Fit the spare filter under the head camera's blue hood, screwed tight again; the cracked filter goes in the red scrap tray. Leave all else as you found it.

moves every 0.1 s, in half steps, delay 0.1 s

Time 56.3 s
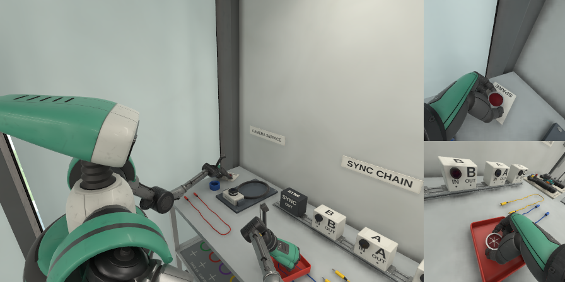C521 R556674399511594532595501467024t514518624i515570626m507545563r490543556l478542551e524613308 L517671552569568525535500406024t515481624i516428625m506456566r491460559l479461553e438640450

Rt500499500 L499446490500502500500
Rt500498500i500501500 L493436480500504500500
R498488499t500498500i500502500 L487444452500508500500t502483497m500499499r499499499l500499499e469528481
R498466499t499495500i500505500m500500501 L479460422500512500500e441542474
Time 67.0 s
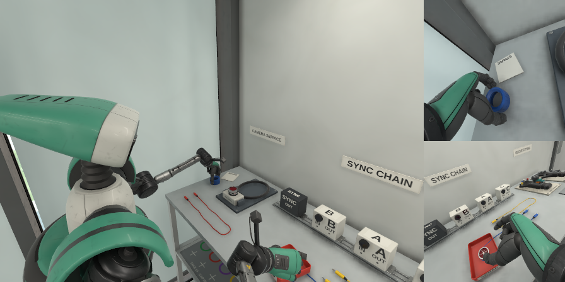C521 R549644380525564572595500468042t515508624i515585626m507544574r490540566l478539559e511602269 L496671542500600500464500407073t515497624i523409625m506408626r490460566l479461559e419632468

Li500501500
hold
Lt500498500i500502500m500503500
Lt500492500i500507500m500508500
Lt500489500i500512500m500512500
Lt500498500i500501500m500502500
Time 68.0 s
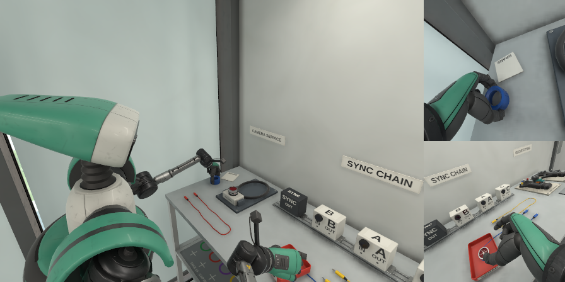C521 R549644380525564572595500468042t515508624i515585626m507544574r490540566l478539559e511602269 L496671542500600500464500407052t515486624i524419625m506419625r490460565l479461558e418633468

Li499519497m500518495r500500497l501499498
Lt502470493i499517497m500516496r500500497l500500498
Lt501475495i499514498m500514497r500500497l500500498
Lt501481497i499511499m500511498r500500497l500500498
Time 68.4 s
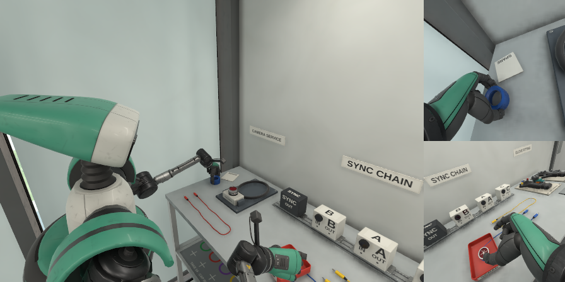C521 R549644380525564572595500468042t515508624i515585626m507544574r490540566l478539559e511602269 L496671542500600500464500407051t515485624i524420625m506420625r490460561l479460555e418633468

Lt501485498i499508499m500508499l500499498
Lt501489498i499506499m500507499r500499498l500499498
Lt501490499i499505500m500506499l500499498
Lt501488499i499506500
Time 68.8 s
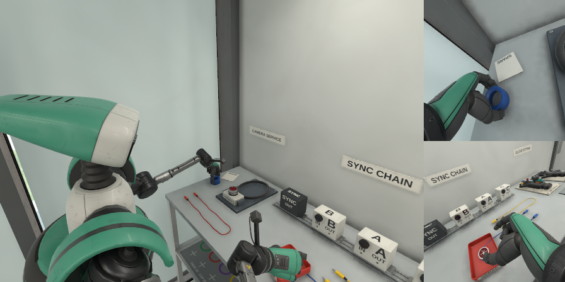C521 R549644380525564572595500468042t515508624i515585626m507544574r490540566l478539559e511602269 L496671542500600500464500407052t515487624i524420625m507420625r491460558l479460552e418633468

Lt501482497i499509499m499509498r499499499l500499499
Lt501478497i499511499m499511498
Lr499499499
Lr500498499
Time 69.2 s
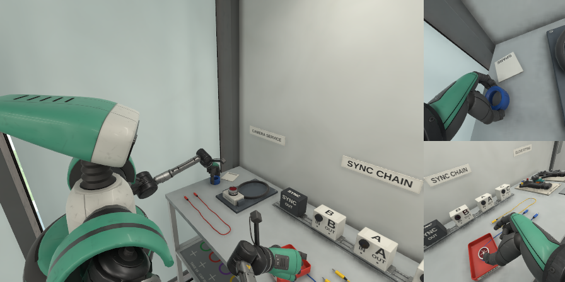C521 R549644380525564572595500468042t515508624i515585626m507544574r490540566l478539559e511602269 L496671542500600500464500407051t515486624i524420625m506420625r490459557l478458551e418633468

Lt501480497i499510499m500510498
L500496500t501482497i499509499m501509498
L500480500t501483497
L500460500m500508498
L500438500t501483498i499508499
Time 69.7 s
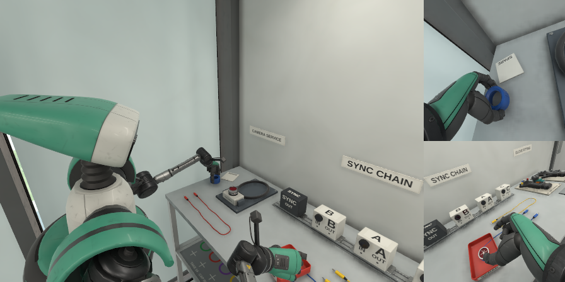C521 R549644380525564572595500468042t515508624i515585626m507544574r490540566l478539559e511602269 L496668542500600500464500407052t515487624i524420626m506421625r490457556l478458551e418632468

L501420498500498500500t501482498
L503412490500492500500
L511414478500486500500
L521434457500472500500
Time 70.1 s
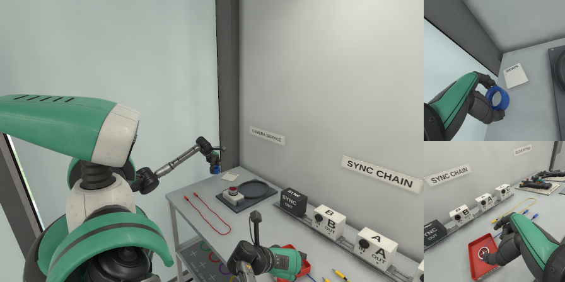C521 R549644380525564572595500468042t515508624i515585626m507544574r490540566l478539559e511602269 L496652540501600500468501405052t515487624i524420625m506420625r490457556l478458551e420629471

L530458439499460502500
R501500498 L536480428499454502500
L537492427500452500500e556500477
L534498427500450500500t501481497i499509499m500509498
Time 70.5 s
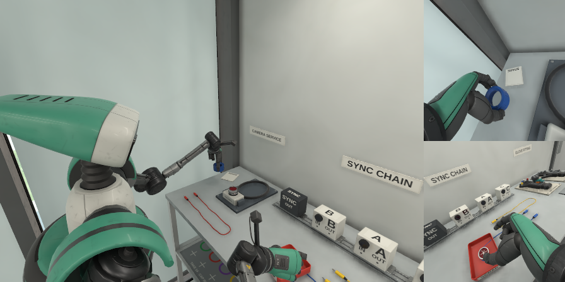C521 R549645380525564572595500468042t515508624i515585626m507544574r490540566l478539559e511602269 L503644527500600500497500400052t516486624i524420625m506420625r490457556l478458551e429628468

L533498429499452502500
L530498434499458502500
L529496445500462500500e560498459
L526496448500462500500e583510417
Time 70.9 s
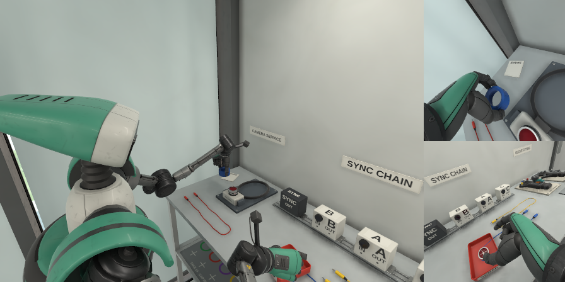C521 R549645380525565572595500468042t515508624i515585626m507544574r490540566l478539559e511602269 L509643513500600501531501405051t515486624i524420625m506420625r490457556l478458551e441628462

L529498440500458500500e603506380
L531506430499456502500e596486378
L530514431498458503500e575472403
L525522443501464503500e550470432
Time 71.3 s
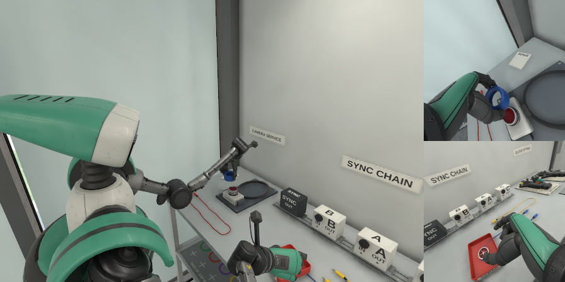C521 R549644379525564572595500468042t515508624i515585626m507544574r490540566l478539559e511602269 L516643500501600500558499419051t515486624i524420625m506420625r490457556l478458551e460628441

L515530467501478503500e520486467
L505526487e500500496
L498518499
hold
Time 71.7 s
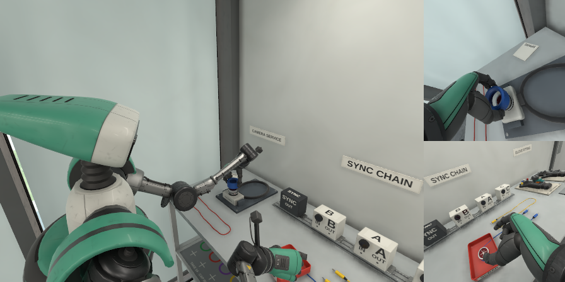C521 R549645380525564572595500468042t515508624i515585626m507544574r490540566l478539559e511602269 L519648493500600500569501428051t515486624i524420625m506420625r490457556l478458551e466624432

hold
hold
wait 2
Lt500482497
L500498500
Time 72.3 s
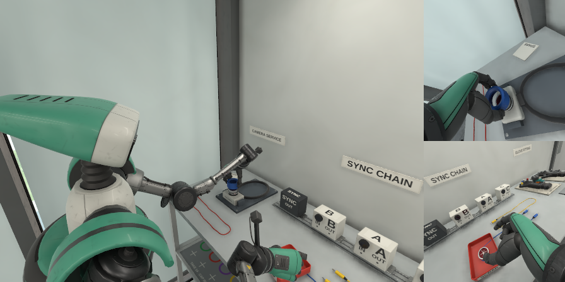C521 R549645380525564572595500468042t515508624i515585626m507544574r490540566l478539559e511602269 L519648493500600500569500427051t515486624i524420625m506420625r490457556l478458551e465625433

hold
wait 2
L500502500
L500506500
L500510500
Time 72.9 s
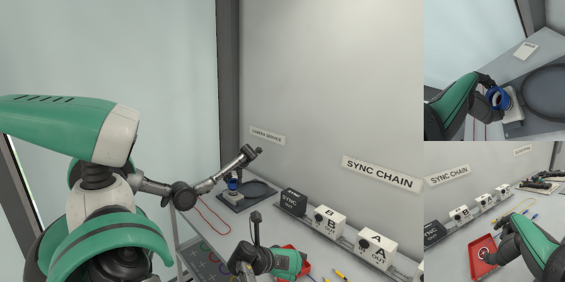C521 R549644380525564572595500468042t515508624i515585626m507544574r490540566l478539559e511602269 L519649493500600500569500427051t515486624i524420625m506420625r490457556l478458551e465625433

L500510500e494506506
L498510499e492506509
L498510499e493506508
L500510500e495504504
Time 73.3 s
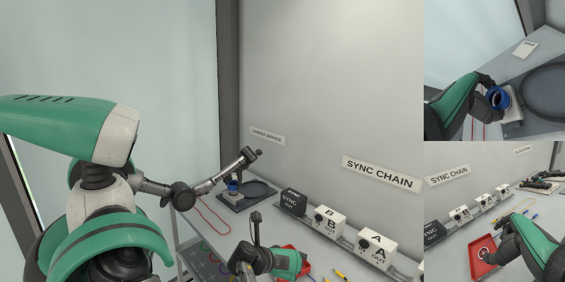C521 R549644380525564572595500468042t515508624i515585626m507544574r490540566l478539559e511602269 L519651493500600500569500427051t515486624i524420625m506420625r490457556l478458551e464626434

L500512500e495504504
L499510502e494504506
L500510500e494504506
L500510500e495504504
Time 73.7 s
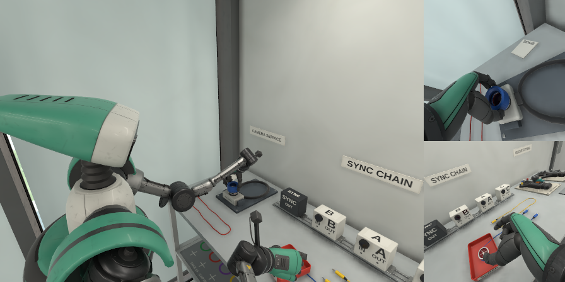C521 R549644380525564572595500468042t515508624i515585626m507544574r490540566l478539559e511602269 L519654494500600500569500427051t515486624i524420625m506420625r490457556l478458551e463627435

L500508500e495504504
L500508500e495504504
L500504500e495502504
L500504500
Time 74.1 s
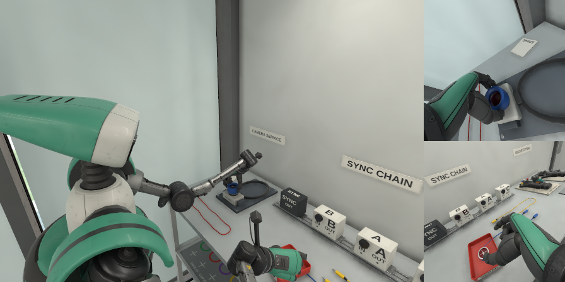C521 R549644379525564572595500468042t515508624i515585626m507544574r490540566l478539559e511602269 L519655493500600500569500428051t515487624i524420625m506420625r490457556l478458551e463627436

L500500500t502481497i499509499
hold
hold
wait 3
L499500502501542498500t501480497e465540507
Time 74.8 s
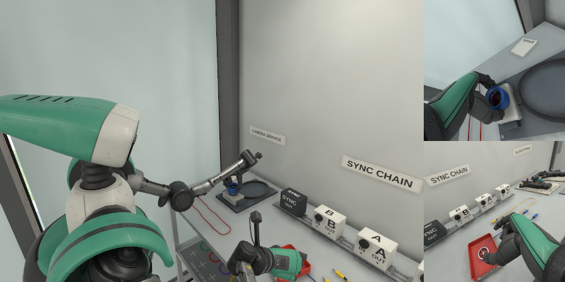C521 R549644379525564572595500468042t515508624i515585626m507544574r490540566l478539559e511602269 L519655493500600500569500427051t515487624i524420625m506421625r490457556l478458551e462627436

L499502502499586497500
L499502502500604500500t502481497
L501502503500606500500i499510499e416556524
L501502503500606500500e404540554
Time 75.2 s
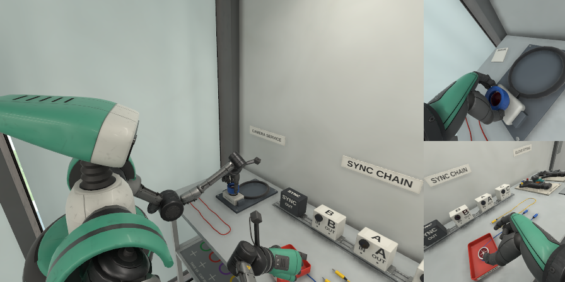C521 R549644379525564572595500468042t515508624i515585626m507544574r490540566l478539559e511602269 L519655494500600500516500401051t515487624i523420625m506421625r490457556l478458551e451638437

L501502503500608500500e407524561
L501502503498608499500
L502500501499606497500e430502547
L502500501499606497500
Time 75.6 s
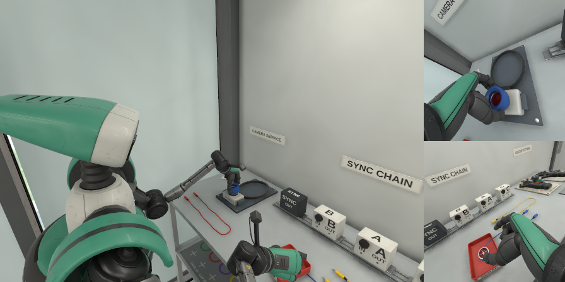C521 R549644379525564572595500468042t515508624i515585626m507544574r490540566l478539559e511602269 L519655494500600500441500419051t515487624i523421625m506421625r490457556l478458551e433644448

L502502501498606499500
L501502503498606499500
L501500503498606499500
L501502503498606499500
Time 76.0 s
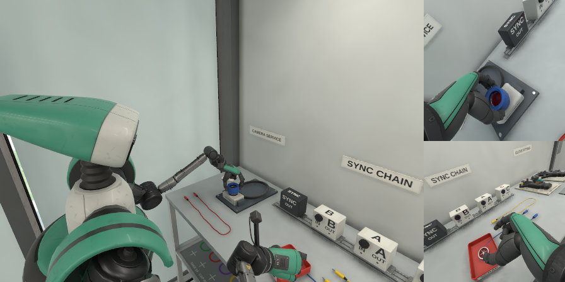C521 R549644379525564572595500468042t515508624i515585626m507544574r490540566l478539559e511602269 L519656494499600500401499484051t516487624i523420625m506421625r490457556l478458551e425640458

L501502503499606497500t499480497
L501502503498606499500
L501502503498604499500
L501502503498596499500
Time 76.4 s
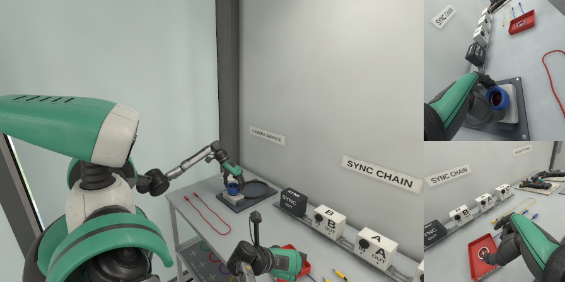C521 R549644379525564572595500468042t515508624i515585626m507544574r490540566l478539559e511602269 L519656494499600500419500558051t516487624i523420625m506421625r490457556l478458551e432629466

L501502503498588499500
L501502503500568500500
L501500503500536500500
hold
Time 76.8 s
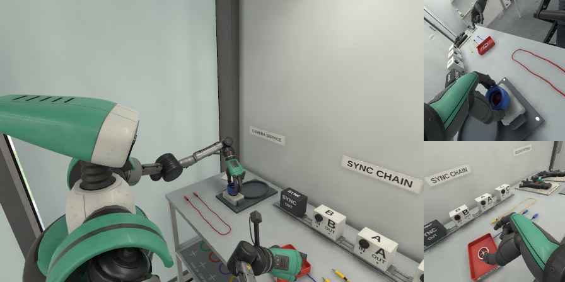C521 R549644379525564572595500468042t515508624i515585626m507544574r490540566l478539559e511602269 L519655494500600500462500593051t516487624i524420625m506421625r490457556l478458551e448612468

hold
L499500502t497481497
hold
hold
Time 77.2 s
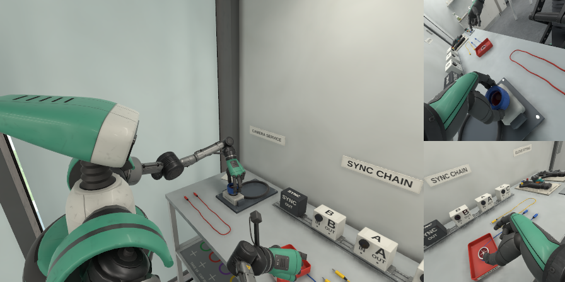C521 R549644379525564572595500468042t515508624i515585626m507544574r490540566l478539559e511602269 L519655494500600500464500593051t515486624i524420625m506420625r490457556l478458551e450610467

hold
L501500503500498500500t499483498i500509499
L502502504500492500500t499492500i500504500m500504500
L502502504500464500500t500501500i499500500m500499500
L501502503502432501500i499499500
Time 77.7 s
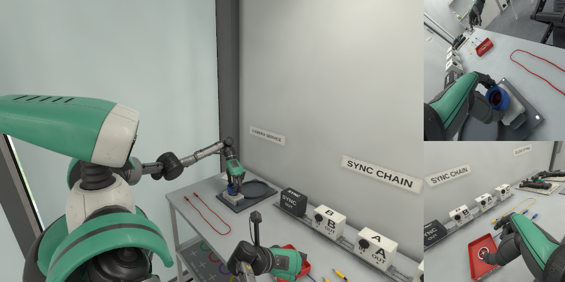C521 R549644379525564572595500468042t515508624i515585626m507544574r490540566l478539559e511602269 L519655494500600499462500592052t515487624i524420625m506420625r490457556l478458551e449611468

L499502502500412500500t500501500i499498500m500498500
L497500501500402500500t501501500i500498500m500498500
L497498501500396500500t501503500i500497500m500497500
L498496499501396498500
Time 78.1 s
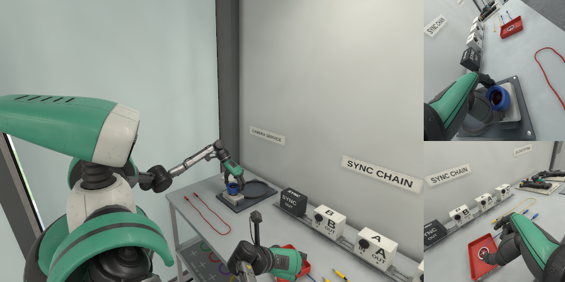C521 R549645380525565572595500468042t515508624i515585626m507544574r490540566l478539559e511602269 L519656495499600500416499555056t515489624i523417626m506418625r490457556l478458551e433627467

L499498497501396498500t500502500i500499500r500501502l500501501
L501500498500396500500m500499500r500502506l501502505e477542465
L500500500498394499500r500501504l500501504
L500498500500394500500r500503504l500501503
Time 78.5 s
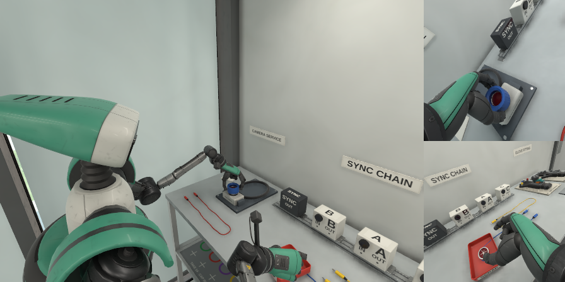C521 R549644379525564572595500468042t515508624i515585626m507544574r490540566l478539559e511602269 L519656494500600500402500480061t515491624i524415626m506416625r490458558l478460553e423638461

L501498498500396500500r500502504l500500502
L503500499499396502500
L503500499501394503500t500499500l501500502
L503500499501394503500r500499501
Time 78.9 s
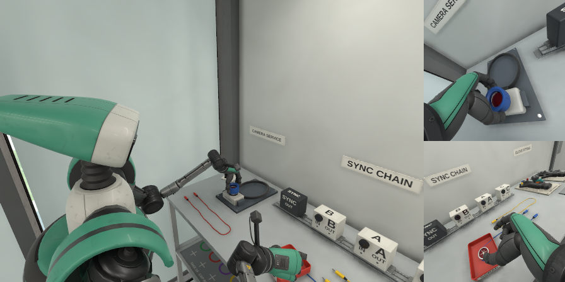C521 R549644380525564572595500468042t515508624i515585626m507544574r490540566l478539559e511602269 L519656495501600499444500417062t515492624i524415626m506416625r490461564l478460556e429643453

L504500498501394503500r500499501l500500502
L502500497500396504500
L501498498500396504500t501497500r500500501
L501498503499396502500t501497500l501501501e597434458
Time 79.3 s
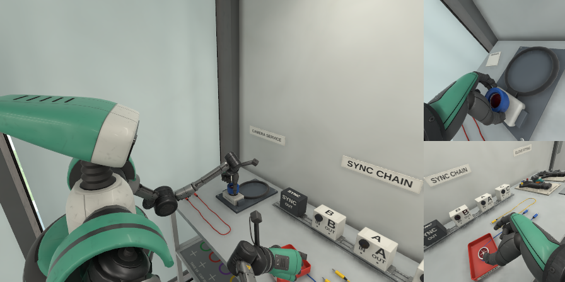C521 R549644379525564572595500468042t515508624i515585626m507544574r490540566l478539559e511602269 L519656495501600500520500402062t514492624i524415626m506416625r490460565l478460559e446638445

L501498498501418503500e585438451
L502500492501460503500t501496500
Lt501497500
L497498501t501500500
